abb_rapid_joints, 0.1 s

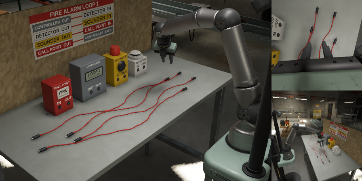R joints 4 20 -1 95 -30 59 83, 572 -142 164, 12 -44 -89, -96 -28 1, 32. Torso joints 461. Camera -378 1215 857, 58 -67 -47, -76 -66 0
MoveAbsJ [4.4,19.6,-0.7,94.9,-29.7,58.9,82.7], vmax, fine, tool0;
g_MoveTo 31.8;
Set_torso [461.2];

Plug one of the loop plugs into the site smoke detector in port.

MoveAbsJ [3.1,27.4,-4.1,89.8,-32.6,59.2,91.7], vmax, fine, tool0;
